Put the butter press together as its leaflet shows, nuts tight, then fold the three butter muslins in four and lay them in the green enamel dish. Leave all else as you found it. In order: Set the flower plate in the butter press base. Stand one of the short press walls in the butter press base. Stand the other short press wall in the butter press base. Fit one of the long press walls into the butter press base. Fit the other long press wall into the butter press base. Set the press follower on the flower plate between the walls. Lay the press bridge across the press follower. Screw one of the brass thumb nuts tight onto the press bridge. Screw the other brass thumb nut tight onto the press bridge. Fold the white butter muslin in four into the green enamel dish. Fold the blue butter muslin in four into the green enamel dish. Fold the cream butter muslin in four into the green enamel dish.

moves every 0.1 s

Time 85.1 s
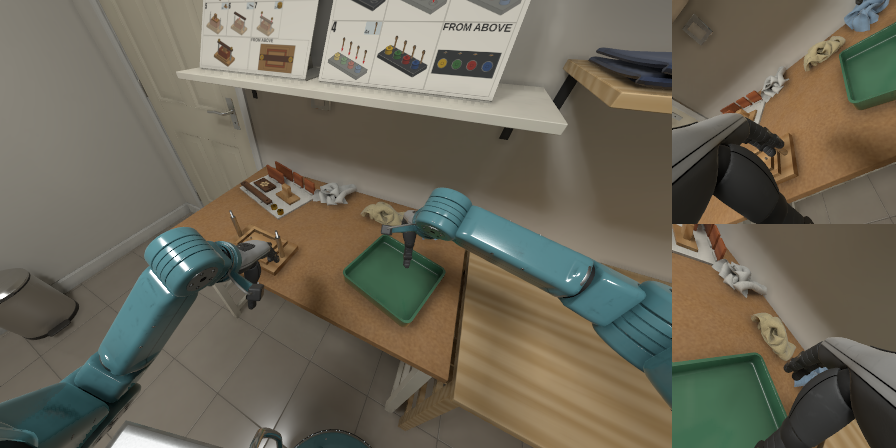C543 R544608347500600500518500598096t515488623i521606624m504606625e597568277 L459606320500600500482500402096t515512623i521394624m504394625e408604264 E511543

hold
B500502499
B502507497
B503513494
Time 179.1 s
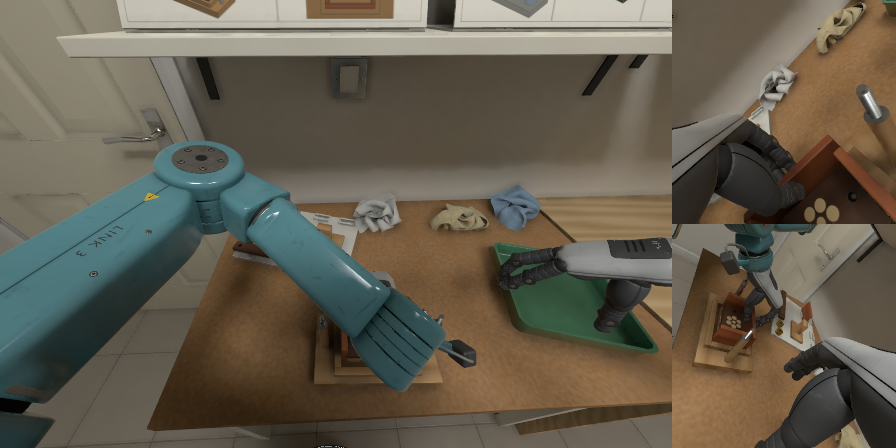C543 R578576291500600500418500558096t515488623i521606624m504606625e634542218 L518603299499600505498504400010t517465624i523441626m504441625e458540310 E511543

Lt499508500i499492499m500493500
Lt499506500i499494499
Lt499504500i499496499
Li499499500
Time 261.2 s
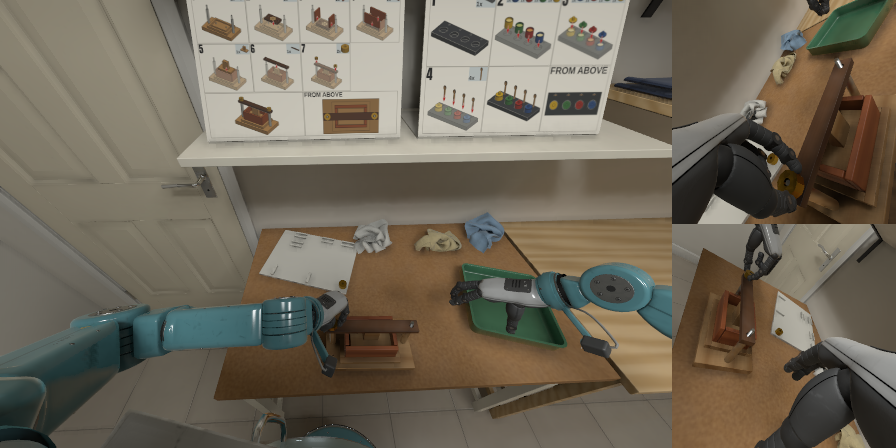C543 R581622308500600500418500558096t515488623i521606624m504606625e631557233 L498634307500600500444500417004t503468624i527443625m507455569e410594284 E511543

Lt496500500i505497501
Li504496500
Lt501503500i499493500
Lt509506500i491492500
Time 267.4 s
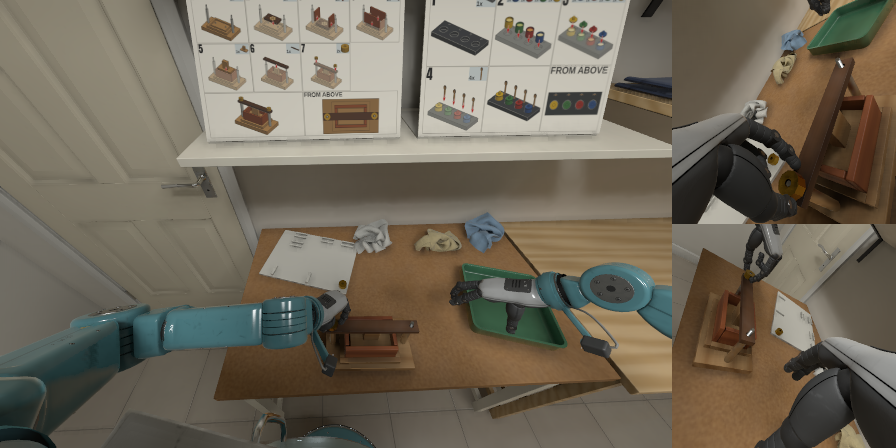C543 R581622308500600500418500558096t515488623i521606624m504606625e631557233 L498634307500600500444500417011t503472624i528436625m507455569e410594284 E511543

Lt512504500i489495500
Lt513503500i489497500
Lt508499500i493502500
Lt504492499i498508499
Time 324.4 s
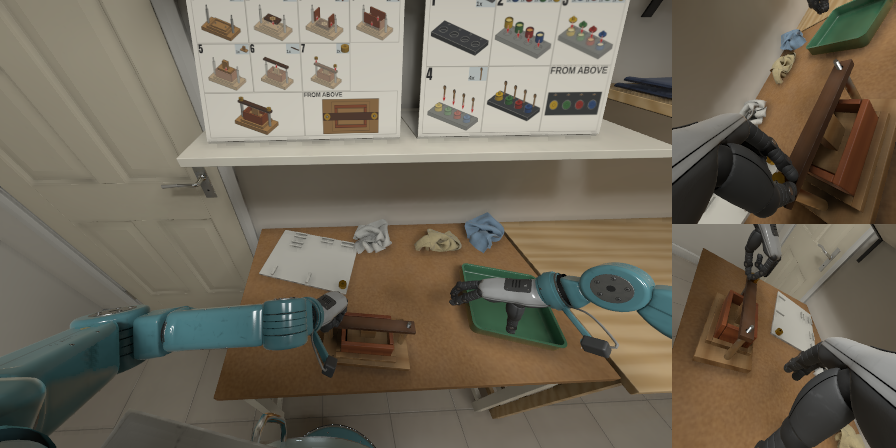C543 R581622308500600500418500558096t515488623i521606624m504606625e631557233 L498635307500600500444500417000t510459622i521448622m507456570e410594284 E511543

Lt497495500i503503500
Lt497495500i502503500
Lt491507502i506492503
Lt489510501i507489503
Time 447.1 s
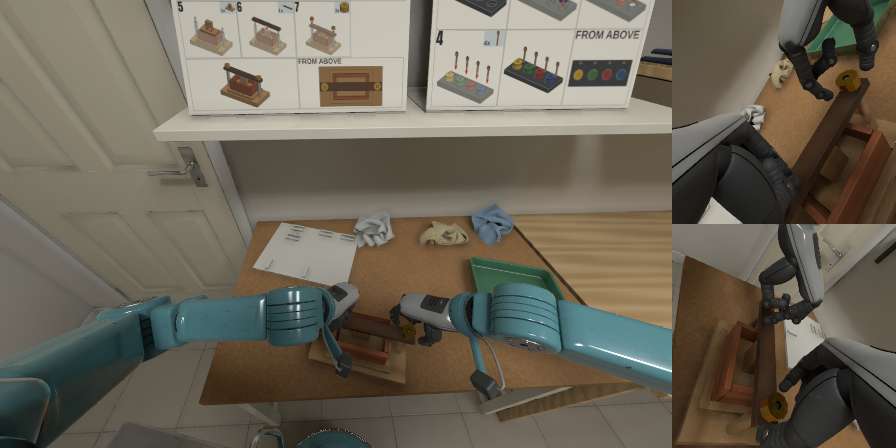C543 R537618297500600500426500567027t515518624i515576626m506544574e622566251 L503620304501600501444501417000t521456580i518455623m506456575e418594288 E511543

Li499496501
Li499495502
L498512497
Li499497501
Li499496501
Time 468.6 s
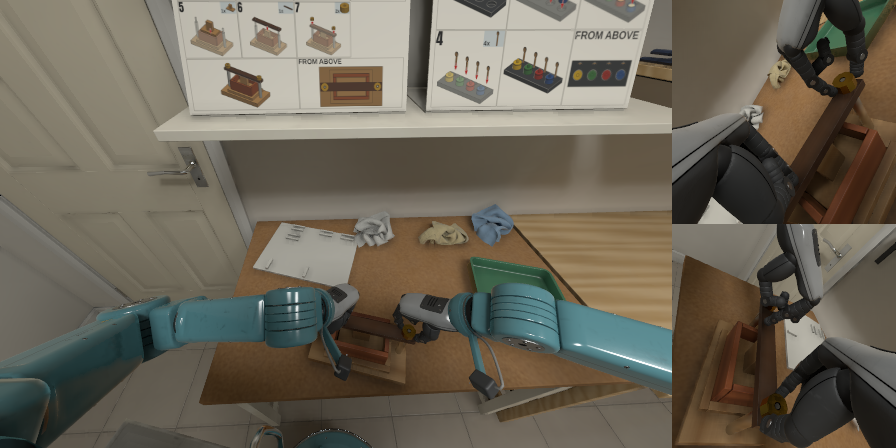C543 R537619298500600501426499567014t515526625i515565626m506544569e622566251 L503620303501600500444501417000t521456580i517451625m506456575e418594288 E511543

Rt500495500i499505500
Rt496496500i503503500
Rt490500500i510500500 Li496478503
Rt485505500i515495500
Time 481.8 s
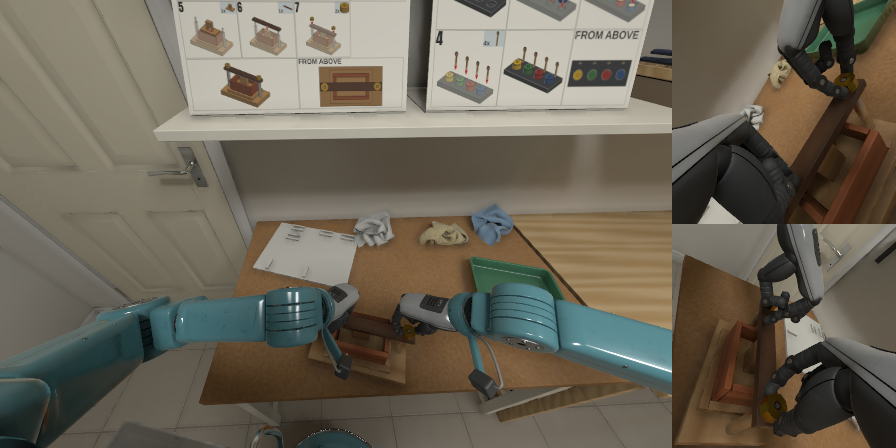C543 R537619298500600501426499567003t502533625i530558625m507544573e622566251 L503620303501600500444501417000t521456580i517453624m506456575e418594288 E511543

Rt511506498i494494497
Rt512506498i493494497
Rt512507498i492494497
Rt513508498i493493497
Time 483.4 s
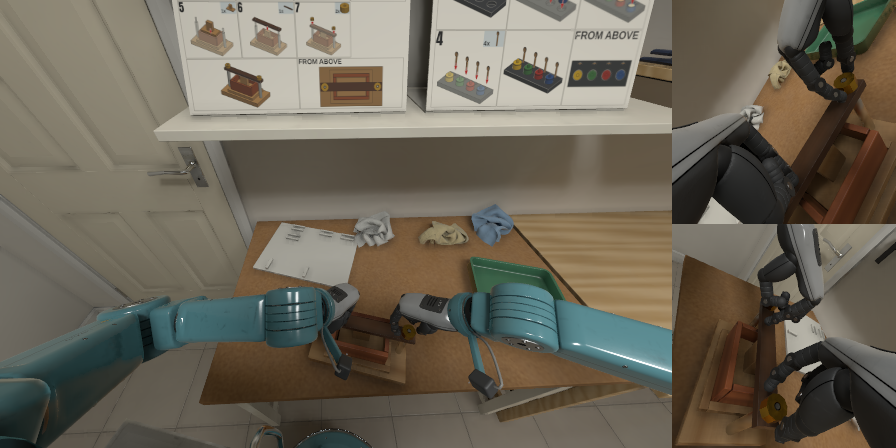C543 R537619298500600501426499567007t497531625i532561625m507544573e622566252 L503620303501600500444501417000t521456580i517451625m506456575e419594288 E511543

Rt510512499i493488497
Rt510506500i495493498
Rt510505499i495494497
Rt511505499i494494497
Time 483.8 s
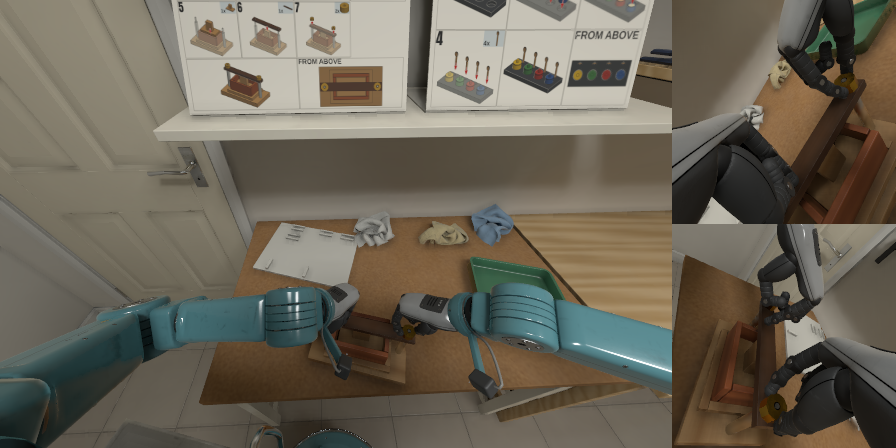C543 R537619298500600501426499567003t502533625i529558625m507544573e622566251 L503620303501600500444501417000t521456580i517452625m506456575e418594288 E511543

Rt511506498i493494497 Li497481503
Rt512507498i493494497
Rt512508498i493493497 Li497478504
Rt512509497i494492497 Li497486504
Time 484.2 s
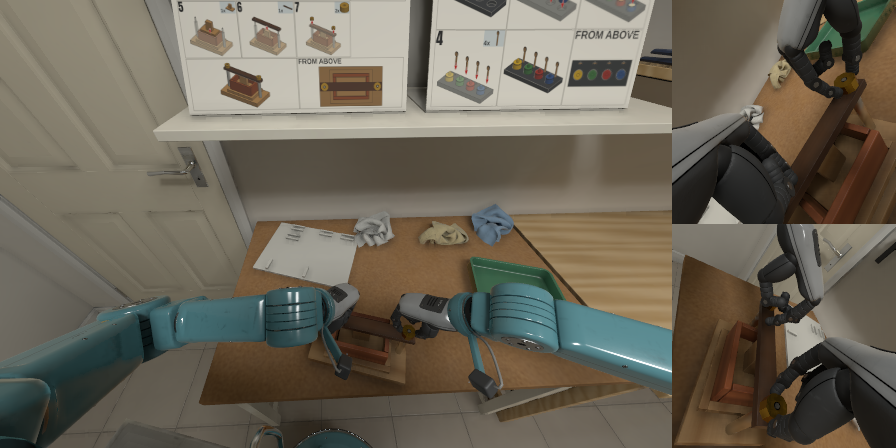C543 R537619298500600501426499567010t508528625i522562625m507544573e622566251 L503620303501600500444501417000t521456580i517450623m506456575e418594288 E511543

Rt511511497i495491497 Li498488504
Ri497491497 Li498490503
Rt504498500i497503500 Li498491503
Rt503496499i499506500 Li498492503
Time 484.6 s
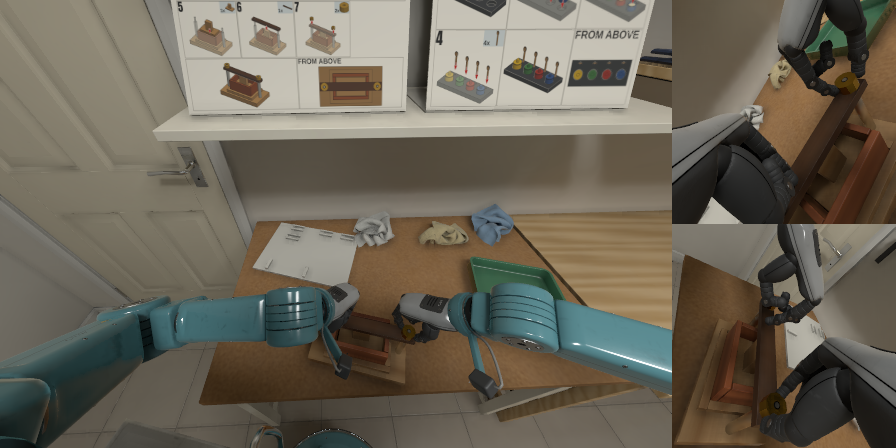C543 R537619298500600501426499567013t515526625i515564625m507544573e621566251 L503620304501600500444501417000t521456580i517452623m506456575e418594288 E511543

Rt501495499i499506500 Li499494503
Rt495497500i505504500 L498511499i499495502
Rt487501500i512499500 Li499496502
Rt482506500i516494500 Li499492503
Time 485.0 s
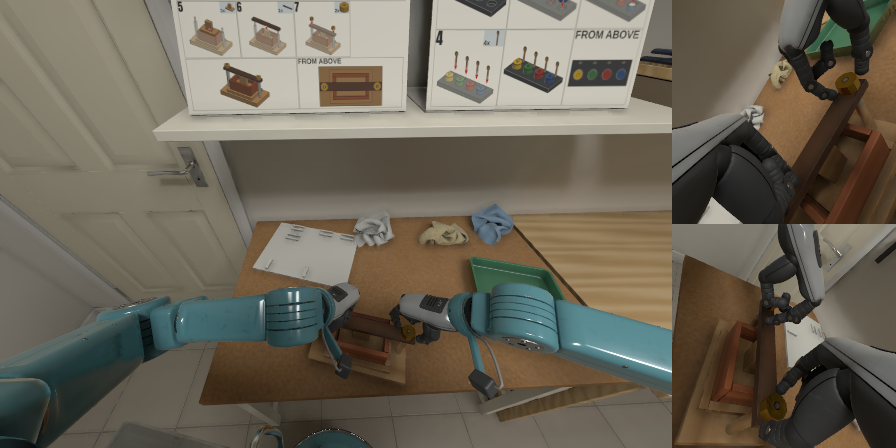C543 R537619298500600500426500567020t511522625i520569625m507544573e621566251 L503620304501600501444501417000t521456580i518453623m506456575e418594288 E511543

Rt485509500i513492500 L498512498i499497501
Rt494510500i505491499 Li500499501
Rt504512500i497490499
Rt510513499i493488497 Li499497501
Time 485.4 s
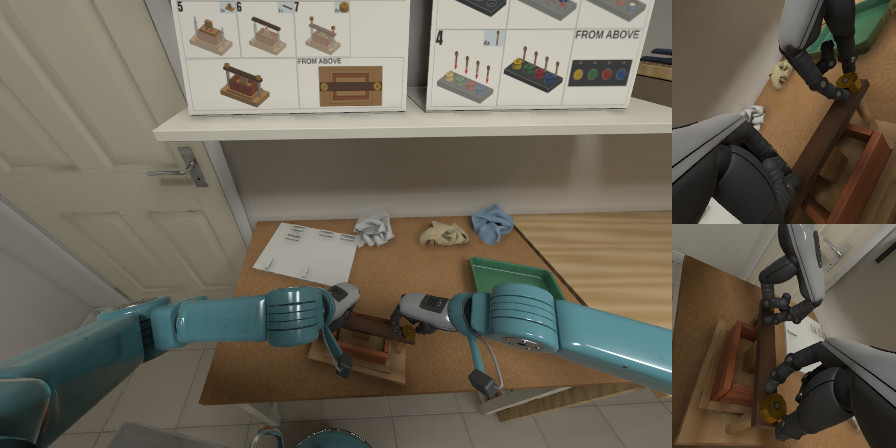C543 R537619298500600500426500567004t499533625i531559625m507544573e621566251 L503620304501600501444501417000t521456580i518455623m506456575e418594288 E511543

Rt511507500i494492498 Li500500499
Li500501499
Rt511505499i495493497 Li500499501
Rt511505499i494493497
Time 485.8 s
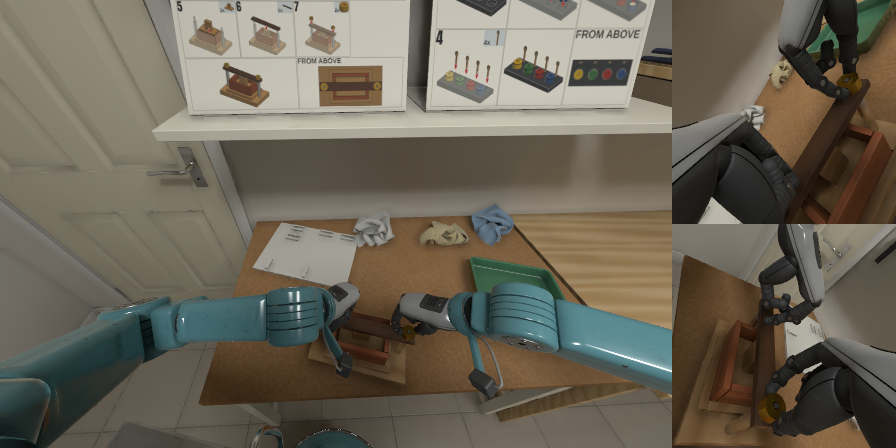C543 R537619298500600500426499567004t502533625i529559625m507544573e621566251 L503620304501600501444502417000t521456580i518456622m506456575e418594288 E511543

Rt512506498i493493496 L497512496i500500501
Rt512507497i492493496 Li500503498
Rt513508497i493492496
Rt512510497i494491497 Li500502499
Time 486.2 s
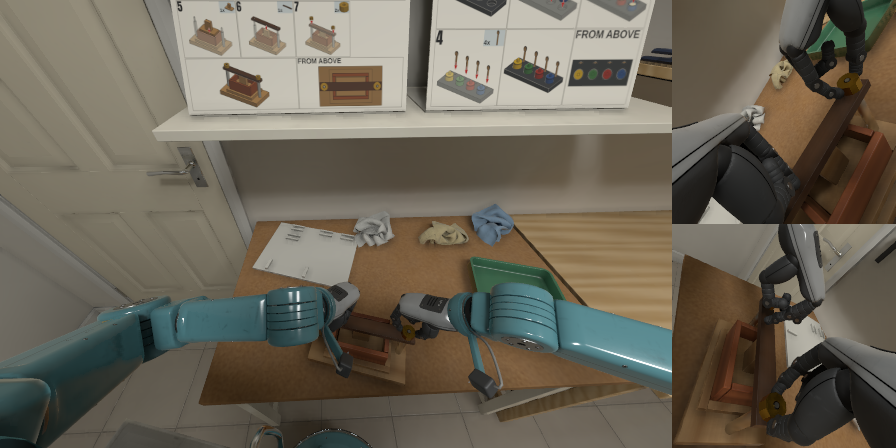C543 R537619298500600500426500567010t510528625i520563625m507544573e621566251 L503620304501600501444502417000t521456580i518457622m506456575e418594288 E511543

Rt510511497
Rt505499500i497502501
Rt503496500i498505500 L497512496i500501499
Rt502495500i498506500
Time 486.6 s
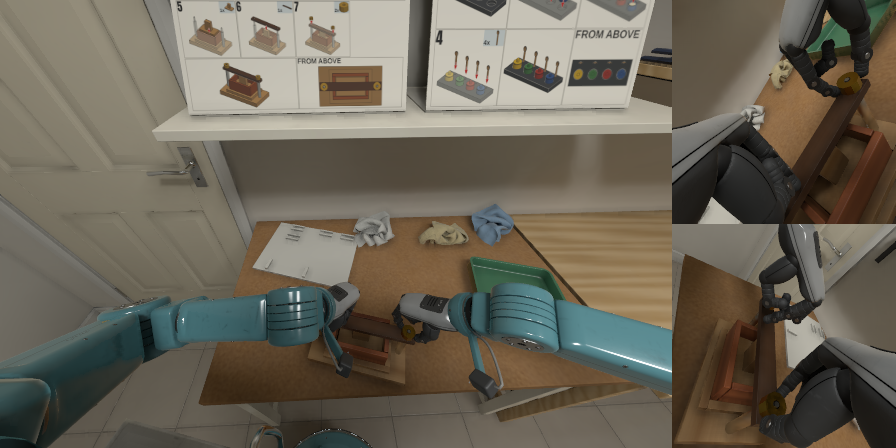C543 R537619298500600500426500567015t516525625i515566625m507544573e621566251 L503621304501600501444501417000t521456580i518458622m506456575e418594288 E511543

Rt498496500i502504500
Rt490499500i509501500
Rt483504500i515496500 L497512496
Rt483508500i516492500 Li500501500
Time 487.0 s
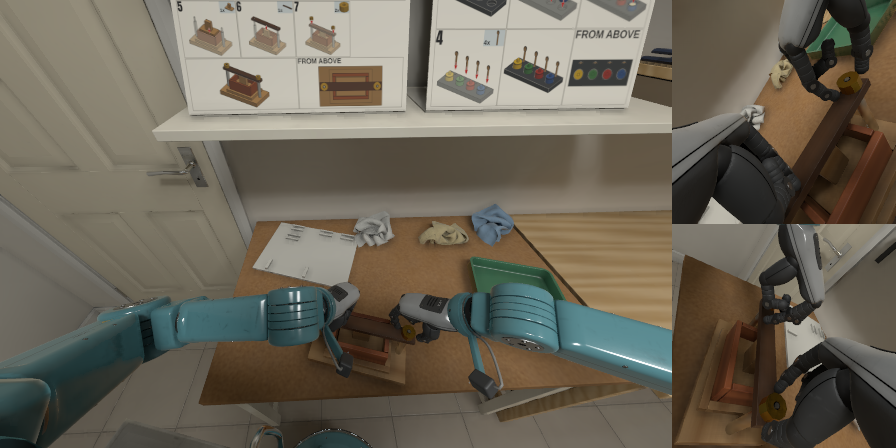C543 R537619298500600500426500567019t507523625i524569625m507544573e621566251 L503621304501600501444501417000t521456580i518459621m506456575e418594288 E511543

Rt490509500i509492500 Li500502500
Rt501511500i501490499 Li500503499
Rt508513499i494488497
Rt510512499i493488497
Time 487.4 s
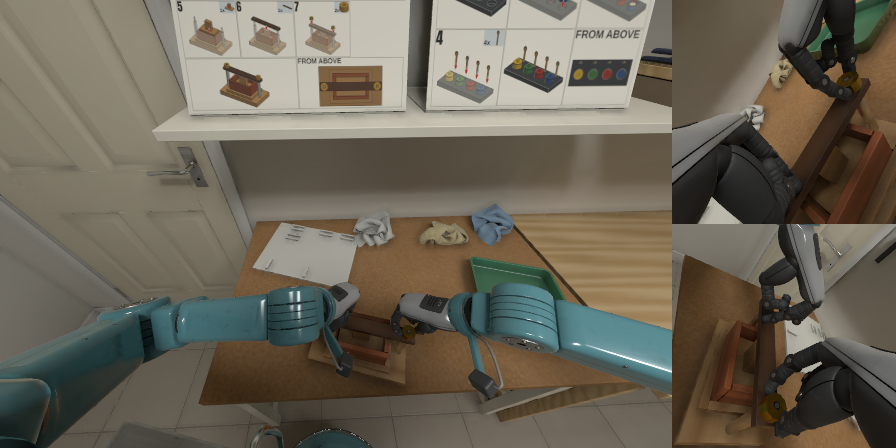C543 R537619298500600500426500567002t500534625i531558625m507544573e621566251 L503621304501600501444501417000t521456580i519461620m506456575e418594288 E511543

Rt509506499i494493497 L497512496
Rt510505499 Li500499500
Rt511505499i494494497
R500500500t511506498i493494497 L497512496
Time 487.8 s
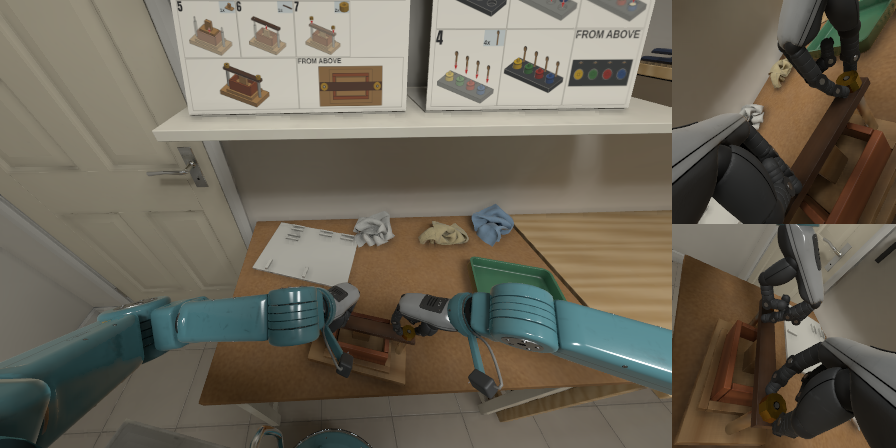C543 R537619298500600500426500567005t503532625i528559625m507544573e621566251 L503621304501600500444501417000t521456580i519463619m506456575e418594287 E511543

Rt512507498i492494497 L497512496
Rt513508498i493493497
Rt512509497i493492497
Rt511511497
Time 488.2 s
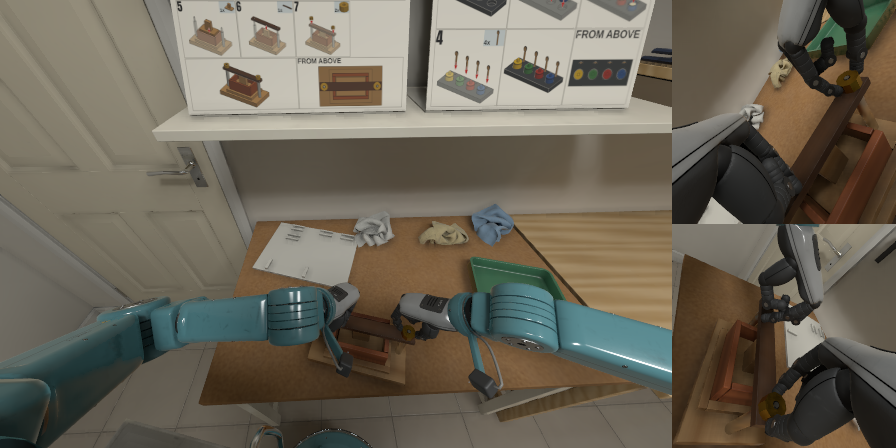C543 R537619298500600500426499567011t511528625i519563625m507544573e621566251 L503621304501600500444501417000t521456580i519463619m506456575e418594287 E511543

hold
Rt504497500i498504500
Rt503495500i499507500
Rt501495500i500506500
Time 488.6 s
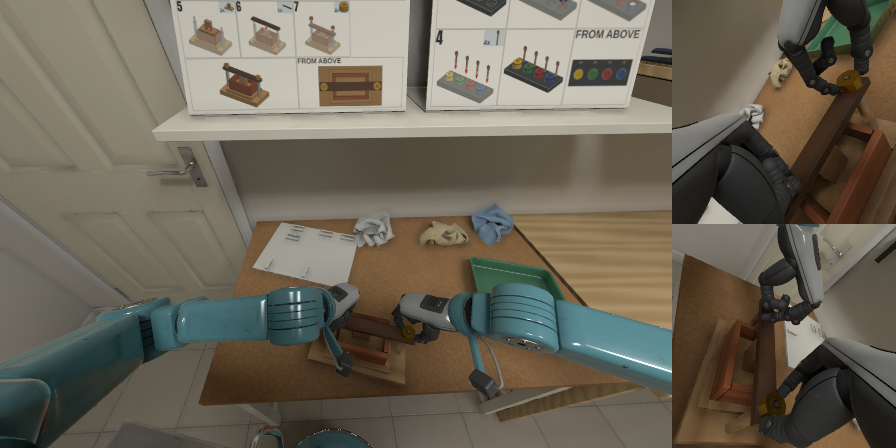C543 R537619298500600500426499567016t516525625i515567625m507544573e621566251 L503621304501600500444501417000t521456580i519463619m506456575e418594287 E511543

Rt493497500i506503500
Rt486502500i513498500
Rt482507500i516493500 L497512496
Rt487509500i512492500
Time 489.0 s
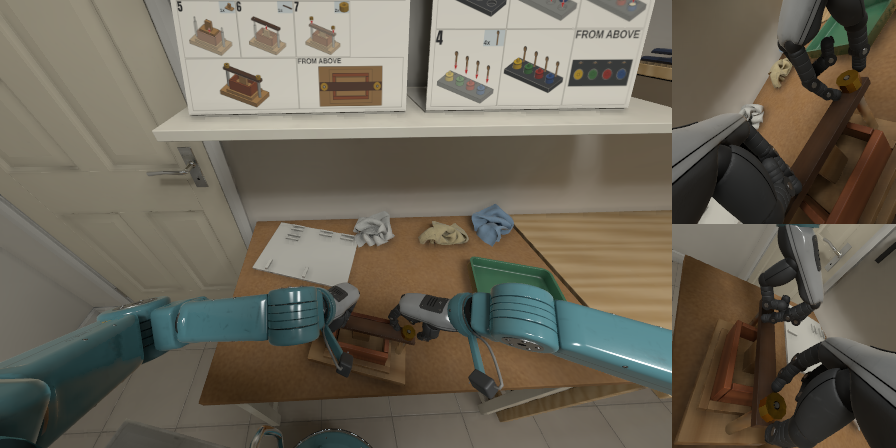C543 R537619298500600500426500567017t503524625i527567625m507544573e621566251 L503621304501600500444501417000t521456580i519463619m506456575e418594287 E511543

Rt496510499i504491499
Rt505512499i496489498
Rt510512499i493488497 Li499498502
Rt510506500i494492498
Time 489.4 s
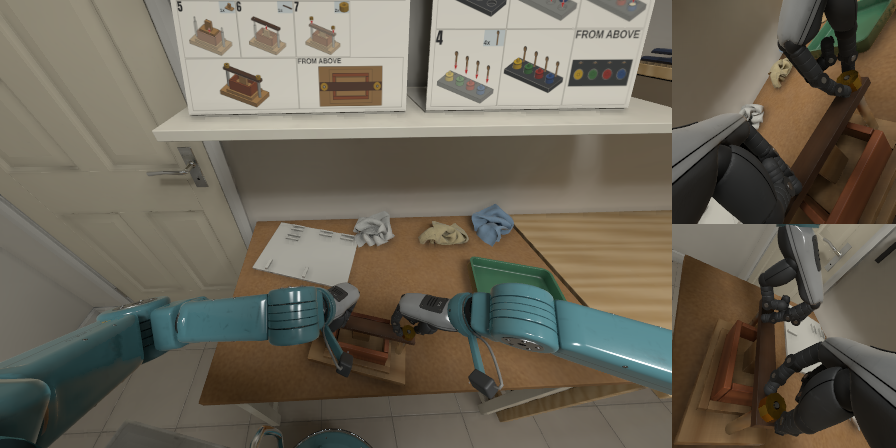C543 R537619298500600500426500567001t501535625i530558624m507544573e621566251 L503621304501600500444501417000t521456580i519464619m506456575e418594287 E511543

hold
Rt510504499i494494497 Li499498501
Rt511505499i494494497
Rt512506498i493494497 Li499497501
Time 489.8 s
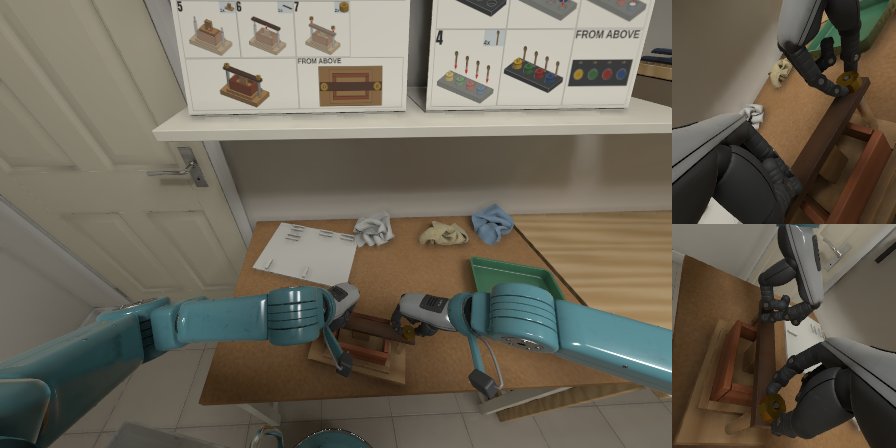C543 R537619298500600500426499567005t504532625i527560625m507544573e621566251 L503621304501600500444501417000t521456580i519464619m506456575e418594287 E511543

Rt512507498i493493497 Li499496502
Rt512508497i493492497 Li498495503
Rt512510497i494491497
Li498494503
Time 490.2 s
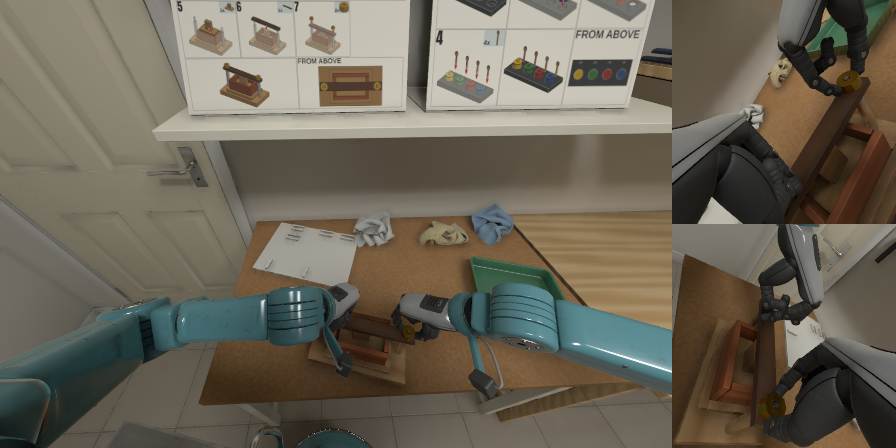C543 R537619298500600501426500567012t512527625i518563625m507544573e621566251 L503621304501600500444501417000t521456580i519464619m506456575e418594287 E511543

Rt505499500i497503500 Li499496502
Rt503496500i498506500 Li499495502
Rt502495500i499506500 Li498494503
Rt497497500i503504500 Li498493503
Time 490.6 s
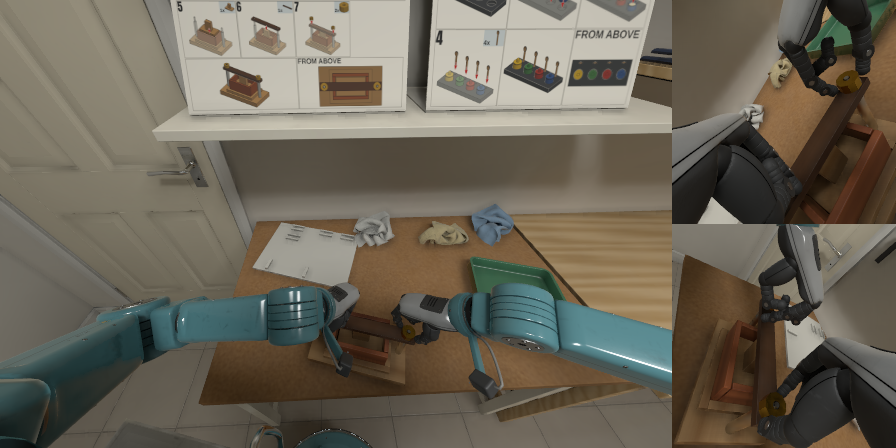C543 R537619298500600500426499567018t517523625i515568625m507544573e621566251 L503621304501600500444501417000t521456580i519463619m506456575e418594288 E511543

Rt488500500i510500500 Li498492504
Rt483505500i516495500
Rt484508499i515492500 Li498491504
Rt492510499i507492499
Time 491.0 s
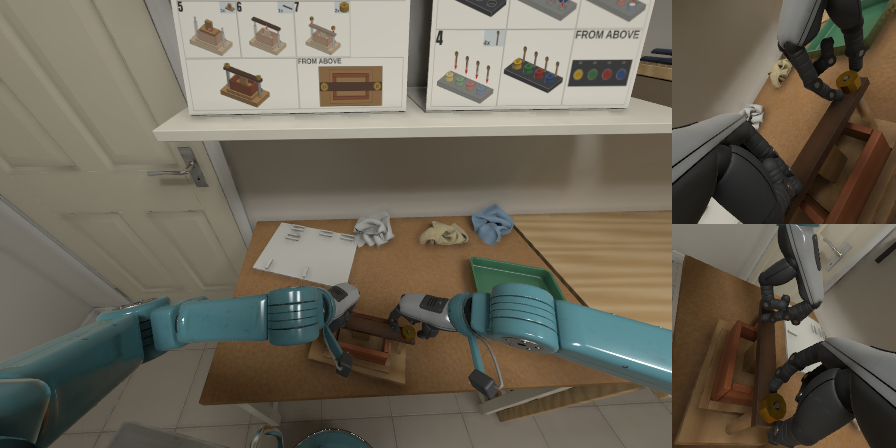C543 R537619298500600500426500567014t500526625i531565625m507544573e621566251 L503621304501600500444501417000t521456580i519463619m506456575e418594288 E511543

Rt502511500i499490499 Li497491504
Rt509512499i494488497
Rt511508500i494491498
Ri494493498
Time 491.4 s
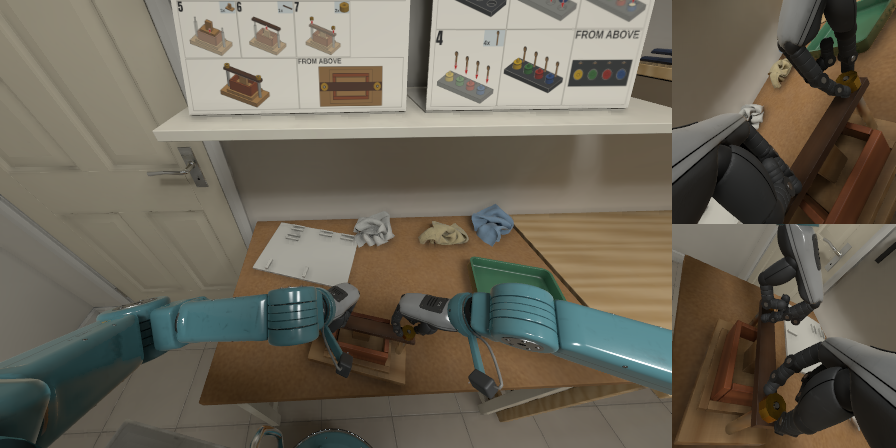C543 R537619298500600500426500567001t501535625i531558625m507544573e621566251 L503621304501600500444501417000t521456580i519462619m506456575e418594288 E511543

Rt510505499i494493497 Li497491504
Rt510505499i493493497
Rt511506498i493493496 Li497490504
R500501500t512507498i493493497
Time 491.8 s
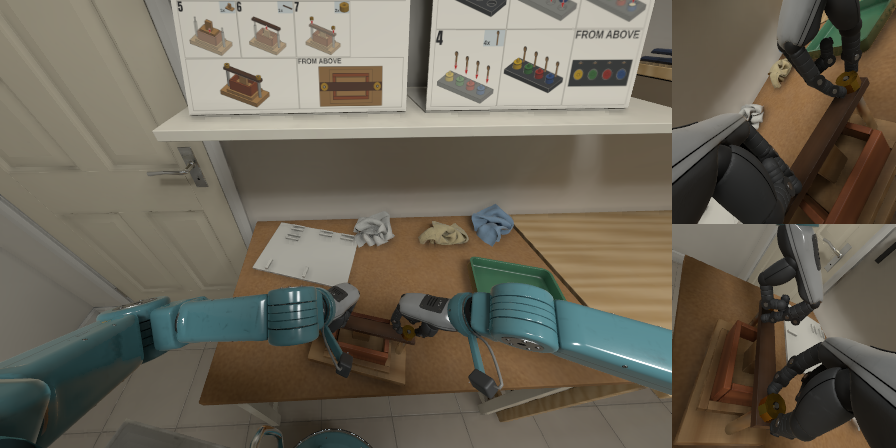C543 R537619298500600500426499567007t505530625i525561625m507544573e621566251 L503621304501600500444501417000t521456580i519462619m506456575e418594288 E511543

Rt512508497i493492496
Rt511510497i493491497
Rt510511497 Li497491504
Rt505499500i497502500
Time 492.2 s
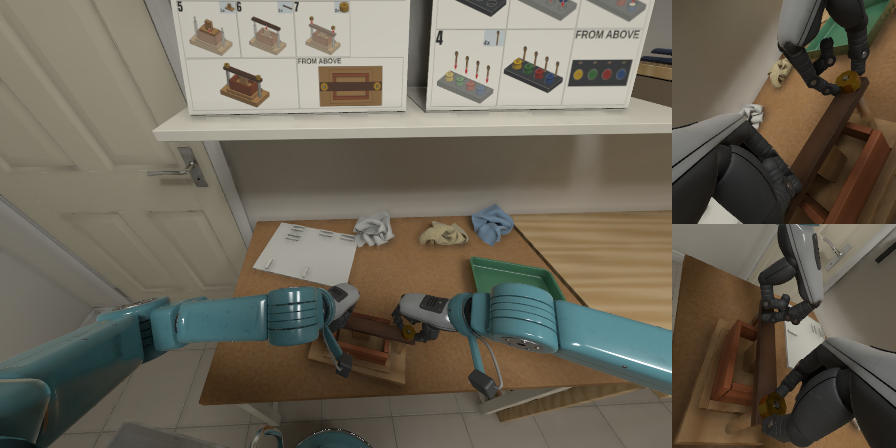C543 R537619298500600500426500567012t514527625i516564625m507544573e621566251 L503621304501600500444501417000t521456580i519462619m506456575e418594287 E511543

Rt503497500i499504500 Li498492504
Rt502495500i499506500
Rt499496500i501505500 Li498493504
Rt492498500i508502500
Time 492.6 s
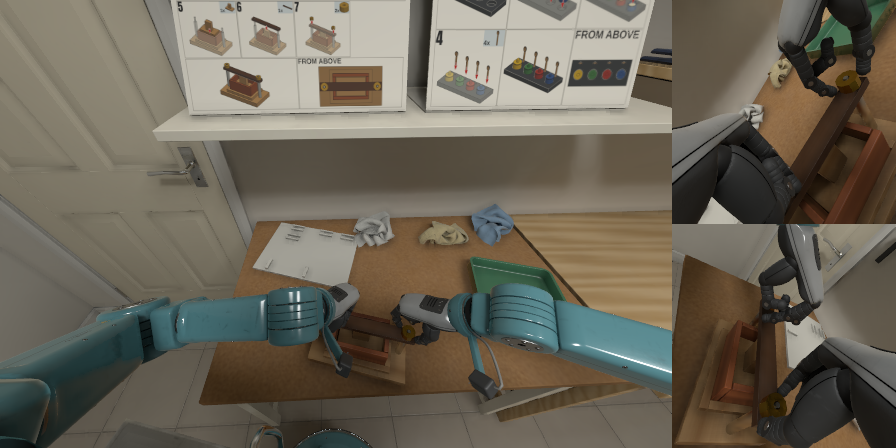C543 R537619298500600500426500567019t517523625i515569625m507544573e621566251 L503621304501600500444501417000t521456580i519462619m506456575e418594288 E511543

Rt484503500i514497500 Li498494503
Rt483508500i516493500 Li498494503
Rt488509500i510492500
Rt498511499i502491499 Li498495503
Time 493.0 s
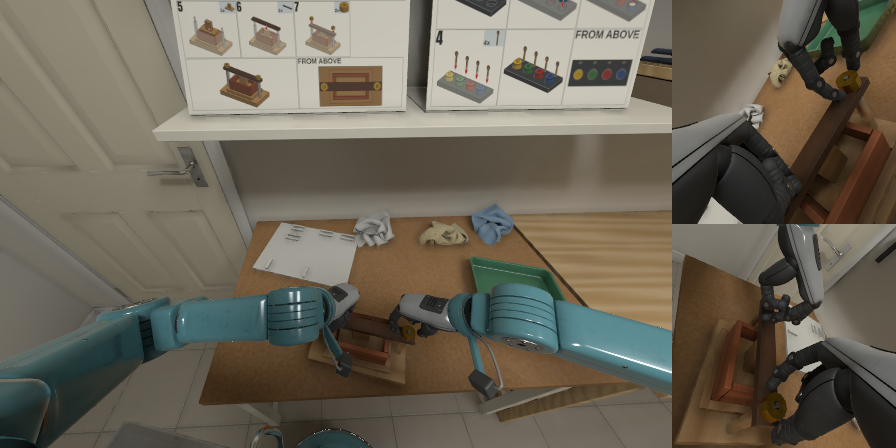C543 R537619298500600500426500567011t498528625i532564625m507544573e621566251 L503621304501600500444501417000t521456580i519462619m506456575e418594287 E511543

Rt507512499i495488498
Rt510512499i493488497
Rt510506500i495492498
Rt510505500i495493497
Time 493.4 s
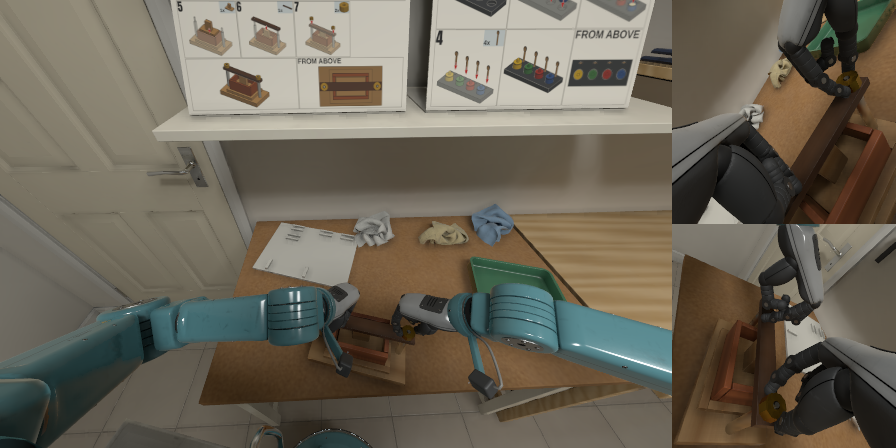C543 R537619298500600500426499567002t501534625i530558625m507544573e621566251 L503621304501600500444501417000t521456580i519463619m506456575e418594287 E511543

Rt511505499i494493497
Rt511505499i492494497
Rt512506498i492493497
Rt513507497i493493496
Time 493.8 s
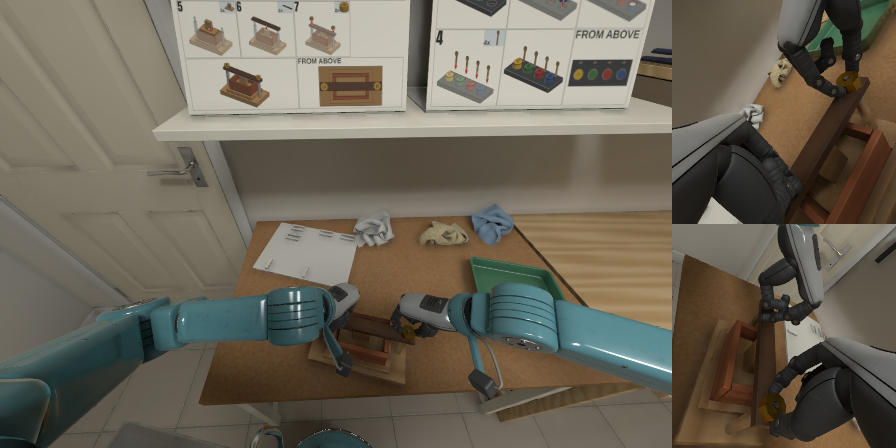C543 R537619298500600500426499567008t506530625i524562625m507544573e621566251 L503621304501600500444501417000t521456580i519463619m506456575e418594287 E511543

Rt512509497i494491496
Rt511510497i495491497
Rt509511497
Rt504498500i497503500 Li498493503
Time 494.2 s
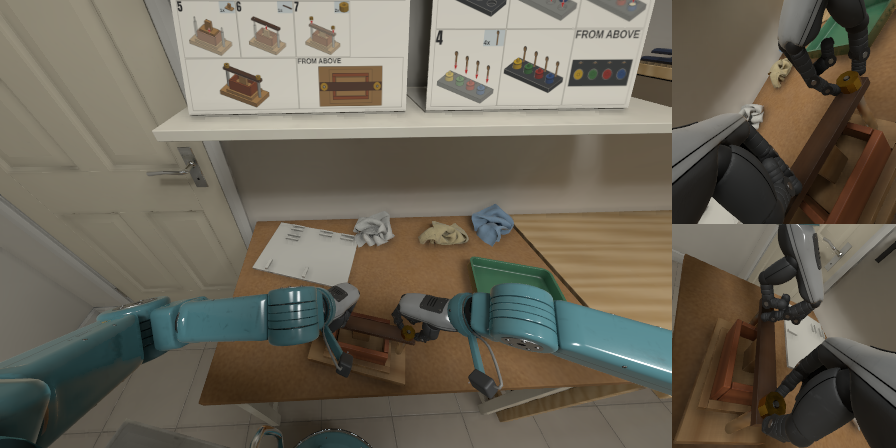C543 R537619298500600500426500567012t514527625i516564625m507544573e621566251 L503621304501600500444501417000t521456580i519463619m506456575e418594287 E511543

Rt503495500i498506500
Rt502495500i499506500
Rt496497500i505504500
Rt487501500i512499500 Li498495503
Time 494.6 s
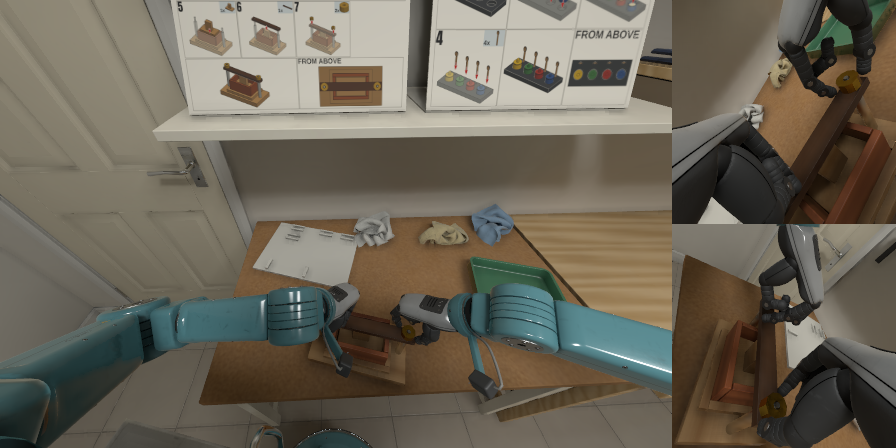C543 R537619298500600500426500567019t516523625i516570625m507544573e621566251 L503621304501600500444501417000t521456580i519462619m506456575e418594288 E511543

Rt482506500i516494500
Rt485508500i514492500 Li499495503
Rt495509500i506491500 Li499496503
Rt504511499i497489498
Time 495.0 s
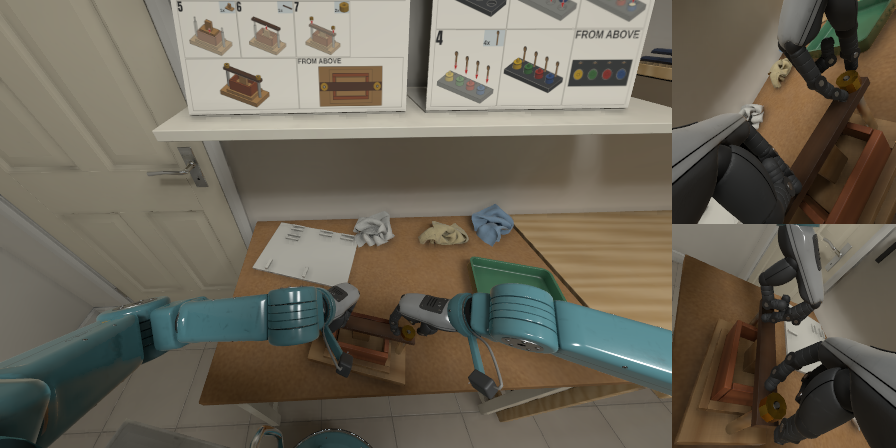C543 R537619298500600500426500567009t497529625i533562625m507544573e621566251 L503621304501600500444501417000t521456580i519463619m506456575e418594287 E511543

Rt510513499i493488497
Rt510507500
Rt509505500i495493498
Rt509505499i494493497 Li499494502
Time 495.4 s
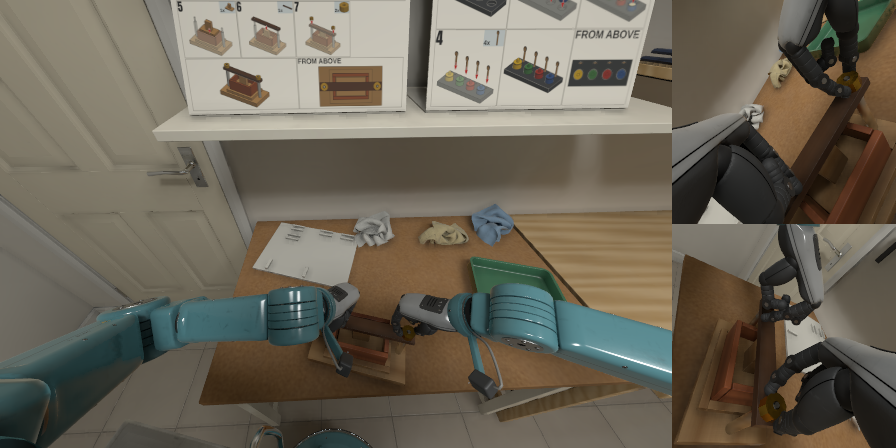C543 R537619298500600500426499567002t502534625i530558625m507544573e621566251 L503621304501600500444501417000t521456580i519464619m506456575e418594287 E511543

Rt510505499i493494497
Rt511506498i492494497 Li498493503
Rt512507498i492493497
Rt512508497i493492497
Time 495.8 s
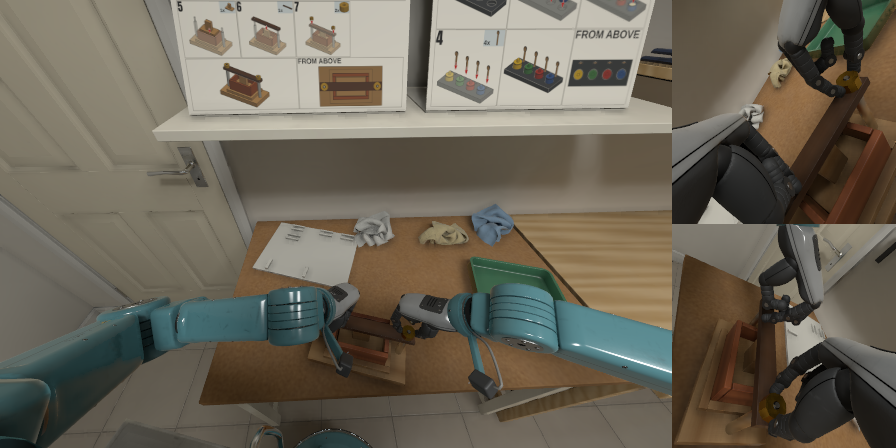C543 R537619298500600500426500567009t507529625i522562625m507544573e621566251 L503621304501600500444501417000t521456580i519463619m506456575e418594287 E511543

Rt512510497i495491497 Li498494503
Ri497491497 Li499495503
Rt505499500i497503500
Rt503497500i498505500
